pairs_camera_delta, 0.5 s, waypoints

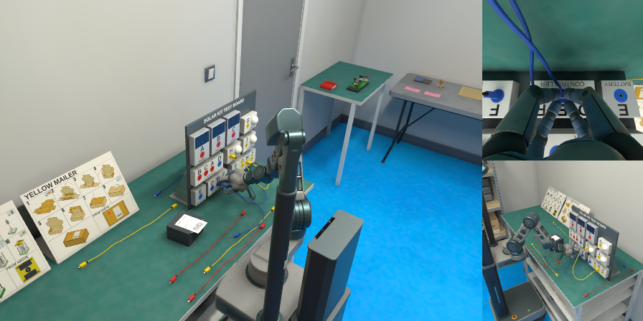R -84 113 1933, -70 20 69, -71 -33 -62, 12, tips 0 -15 159, 15 0 161, 0 16 158, -16 0 158. Base. Camera 1214, 4 -84 -53

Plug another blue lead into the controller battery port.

position x=+4 y=+0 z=-3 rotation rx=+0.4 ry=-0.3 rz=+0.4 grip=-12 thumb thumb_x=+0 thumb_y=+2 thumb_z=-2 index index_x=-11 index_y=+0 index_z=-5 middle middle_x=+0 middle_y=+0 middle_z=+0 ring ring_x=+0 ring_y=+0 ring_z=+1 | base forward=+0 left=+0 turn_left=+0.1
